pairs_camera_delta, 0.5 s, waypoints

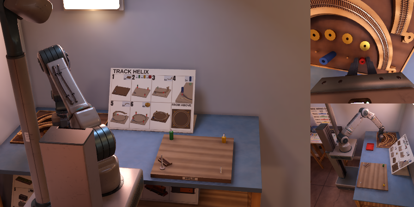R -412 157 2061, 6 90 44, 99 -10 8, 23. Base. Camera 1039, -5 -90 -44

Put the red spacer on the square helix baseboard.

position x=+3 y=-26 z=-15 rotation rx=+0.0 ry=+0.9 rz=+0.4 grip=-23 | base forward=+0 left=+0 turn_left=+0.0
